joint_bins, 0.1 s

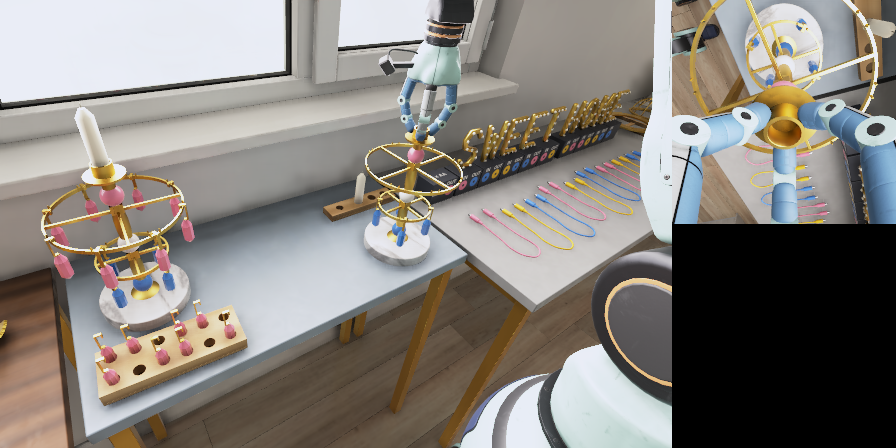R joints 19 15 99 3 58 27, 442 -149 286, 0 0 -100, 69 -73 0, 23, tips 0 -19 147, 17 10 146, -17 10 146. Torso joints 270. Base. Camera -16 363 574, 63 -46 -62, -54 -84 7

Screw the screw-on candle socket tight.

128 129 127 127 129 151 15 128 128 128 128 128 128 128 128 128 128 128 128 128
